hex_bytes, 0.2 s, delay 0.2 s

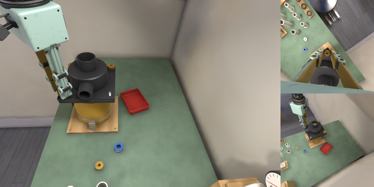R -213 351 362, 2 100 2, -76 0 65, 35. Camera 581, 7 70 71, 100 -9 0

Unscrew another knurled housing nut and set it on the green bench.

7FE8057A981C809BFACCC
